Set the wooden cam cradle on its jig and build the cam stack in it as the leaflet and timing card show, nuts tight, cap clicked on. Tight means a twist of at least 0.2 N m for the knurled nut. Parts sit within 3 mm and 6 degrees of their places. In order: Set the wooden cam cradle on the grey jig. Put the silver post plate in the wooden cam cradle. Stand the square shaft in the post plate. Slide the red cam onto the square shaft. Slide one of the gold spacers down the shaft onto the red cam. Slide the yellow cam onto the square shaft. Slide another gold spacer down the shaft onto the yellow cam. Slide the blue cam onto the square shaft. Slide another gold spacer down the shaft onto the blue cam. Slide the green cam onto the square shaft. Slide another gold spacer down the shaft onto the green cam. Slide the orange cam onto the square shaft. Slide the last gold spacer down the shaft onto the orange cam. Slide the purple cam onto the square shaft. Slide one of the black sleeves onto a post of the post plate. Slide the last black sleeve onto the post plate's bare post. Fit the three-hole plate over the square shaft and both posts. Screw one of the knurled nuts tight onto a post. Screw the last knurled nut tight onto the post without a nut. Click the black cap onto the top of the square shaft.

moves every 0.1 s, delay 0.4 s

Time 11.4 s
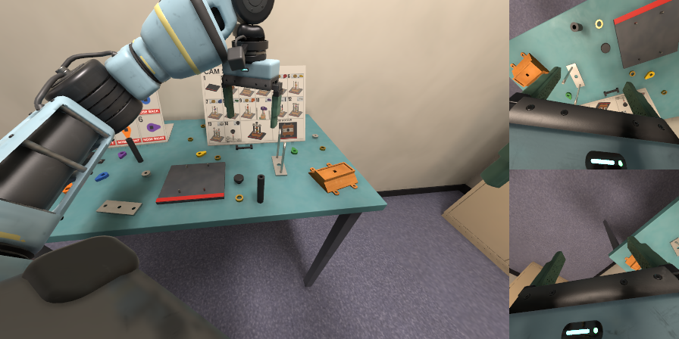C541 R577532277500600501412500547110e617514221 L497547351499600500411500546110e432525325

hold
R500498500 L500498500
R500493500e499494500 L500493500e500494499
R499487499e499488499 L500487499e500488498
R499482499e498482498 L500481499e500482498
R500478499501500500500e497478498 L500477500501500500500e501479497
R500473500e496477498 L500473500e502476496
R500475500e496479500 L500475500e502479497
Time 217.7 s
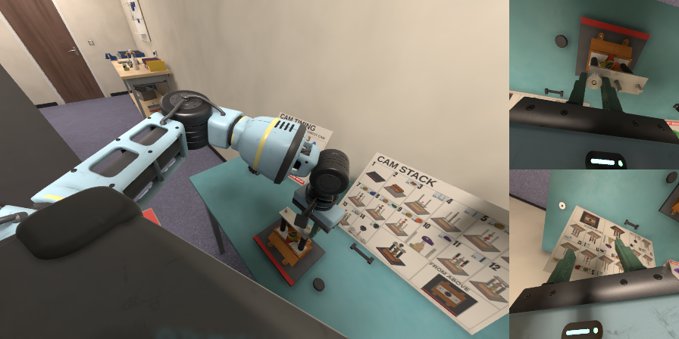C541 R625571284501600501405500530070e634530208 L536611313500600500460500592026e464540336

L500501500500554500500
L501501500500555500500
L501501500500555500500e500501500
L500501500500554500500
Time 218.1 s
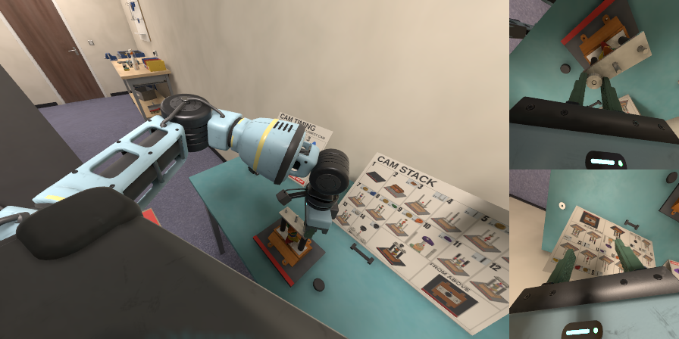C541 R624571284500600501405500530070e634530208 L535611313500600500541500591026e464540336

L500501500500554499500
L500501500500554499500e500502500
L501501500500554500500
L501501500500554500500
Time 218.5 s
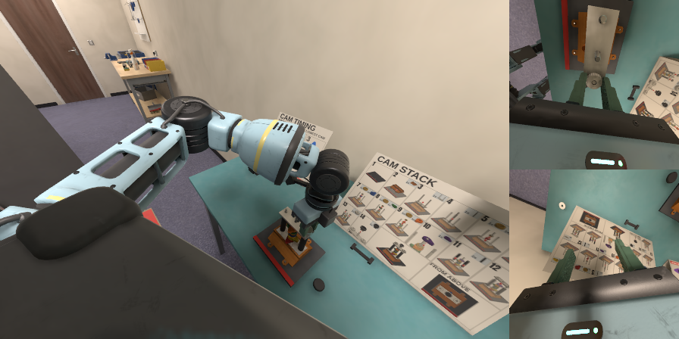C541 R625571284501600501405500530070e634530208 L536611313500600499595500531026e464541336

L500501500500554499500e500501500
L500501500500554499500
L500501500500555500500
L500502500500551500515e500501500
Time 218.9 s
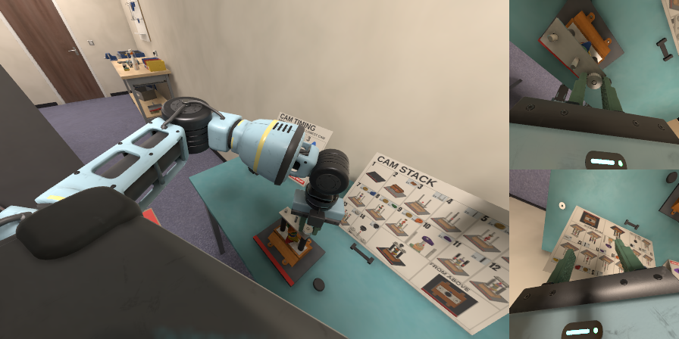C541 R625571284501600501405500530070e634530208 L536611313499600499587500452026e464542336

L500501500500531499508
L500501500500511500500
hold
L500500500500496500500
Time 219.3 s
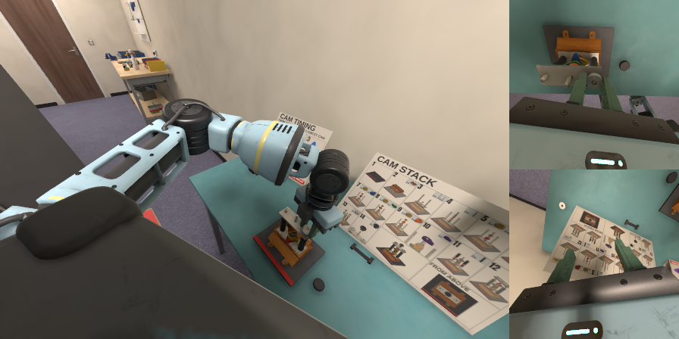C541 R625571284500600501405500530070e634530208 L536611313499600499524500403026e463543336

L500500500500476500500
L500500500500455500500
L500500500500446500500e500498500
L500500500500444500500
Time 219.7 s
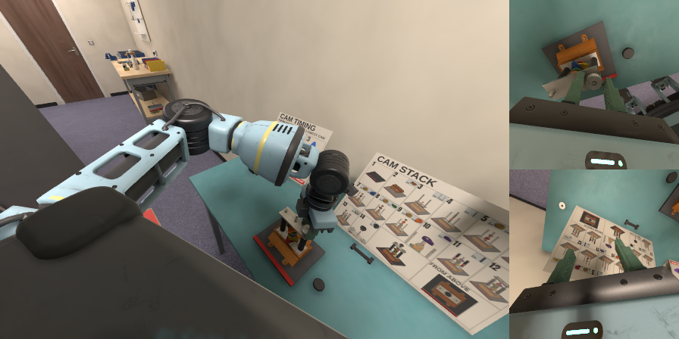C541 R625571284500600501405500530070e634530208 L536612313499600500506500400034e463543336

L500500500500444500500
L500500500500444500500e500497500
L500500500500444500500
L501500500500444500500
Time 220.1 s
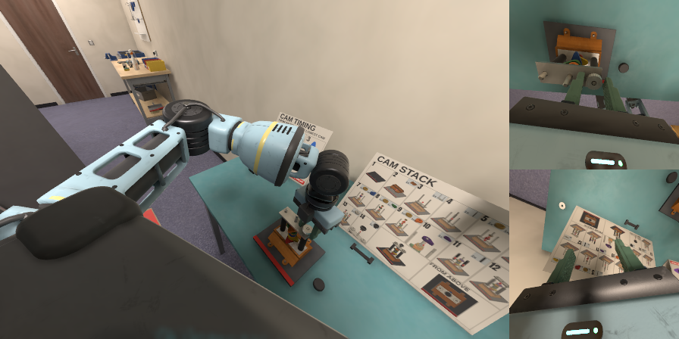C541 R625571284500600501405500530070e634530208 L536612313500600500566500425034e463542336

L500500500500445500500e500497500
L500500500500445500500
L500500500500444500500
L500500500500443500500e501497499
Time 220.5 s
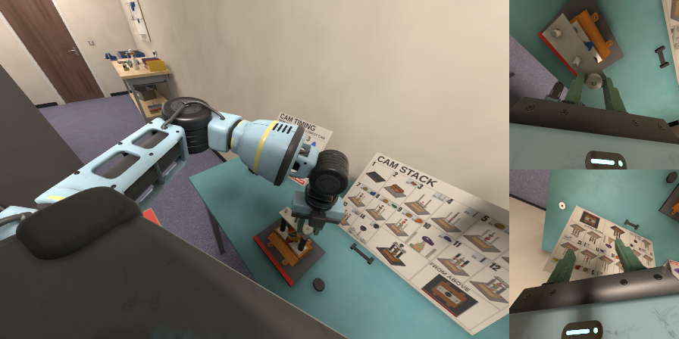C541 R624571284500600501405500530070e634530208 L536612313500600500600500501034e463542336

L500500501500443500500
L500500500500445500500
L500501500499445500500e501497500
L500500500500444500500
